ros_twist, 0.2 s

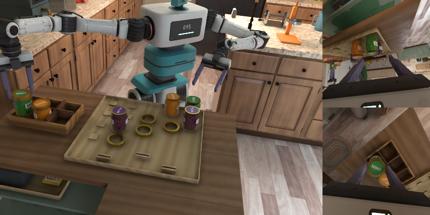R 89 -791 1036, 0 0 -100, 3 100 0, 71. L 411 -84 1046, 39 -79 -47, 90 45 0, 95. Base. Camera 1176 -938 1636, -66 52 -54, 58 81 8

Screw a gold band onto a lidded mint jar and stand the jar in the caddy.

right_twist: {linear: {x: 0.000, y: -0.001, z: -0.080}, angular: {x: 0.00, y: 0.00, z: 0.00}}
right_gripper: {position: 0.062}
left_twist: {linear: {x: 0.000, y: 0.000, z: 0.000}, angular: {x: 0.00, y: 0.00, z: 0.00}}
left_gripper: {position: 0.095}
cmd_vel: {linear: {x: 0.000, y: 0.000}, angular: {z: 0.00}}
